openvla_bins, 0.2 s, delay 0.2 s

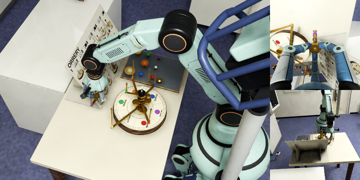R -162 25 1323, -5 57 82, -55 -70 46, 26, tips 0 -21 146, 18 10 145, -19 10 146. Base. Camera 1265, 4 -57 -82

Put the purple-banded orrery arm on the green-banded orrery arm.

149 119 120 129 102 90 19 128 128 128 128 128 128 128 128 128 128 128 128
